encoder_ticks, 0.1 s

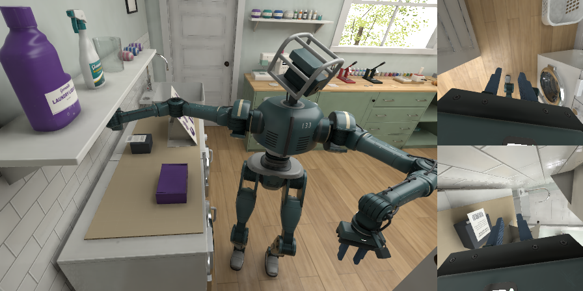R joints 88 100 -92 53 27 -102 10, 33 -861 1113, -81 -43 -39, -36 -17 92, 28. L joints 92 46 -92 98 87 -85 50, 504 210 1007, 11 -1 -99, -5 -100 1, 36. Torso joints 433. Base. Camera 975 -133 1671, -82 -16 -55, -21 98 4
3044,3191,1006,2654,2357,883,2157,28,3099,2568,998,3162,3036,1085,2615,36,433,0,0,2048

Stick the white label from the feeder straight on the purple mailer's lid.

3048,3193,1020,2656,2343,877,2145,28,3104,2568,1004,3162,3040,1076,2615,36,410,0,0,2048
